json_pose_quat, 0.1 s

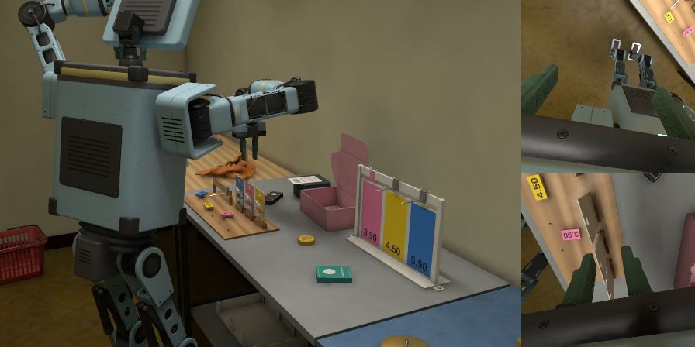R 426 -146 216, -1 -2 -100, 85 -53 0, 30. L 269 247 557, 0 0 -100, 0 -100 0, 110. Base. Camera -1227 -1265 747, 80 52 -28, 54 -84 0
{"right": {"position": [0.426, -0.146, 0.216], "rotation": [0.006, 0.874, 0.486, -0.007], "gripper": 0.030}, "left": {"position": [0.269, 0.247, 0.557], "rotation": [0.000, -1.000, 0.000, -0.001], "gripper": 0.110}, "base": [0.000, 0.000, 0.000]}

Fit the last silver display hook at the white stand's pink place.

{"right": {"position": [0.439, -0.104, 0.185], "rotation": [0.006, 0.874, 0.486, -0.004]}, "left": {"position": [0.270, 0.247, 0.557]}}
